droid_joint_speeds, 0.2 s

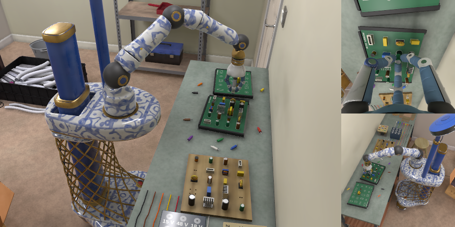R joints -49 50 -32 75 27 62 45, 544 286 114, 0 -1 -100, 86 -52 1, 10, tips 0 -13 146, 12 7 146, -10 6 147. Torso joints 536. Base. Camera 516 -1027 940, -17 78 -61, 98 22 0

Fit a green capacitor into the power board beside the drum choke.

[-0.13, 0.28, 0.17, -0.64, -0.09, 0.26, 0.06, 1.00, 0.000, 0.000, 0.000, 0.000, 0.000, 0.000, 0.000, 0.000, 0.000, 0.000, 0.000, 0.000, 0.00]
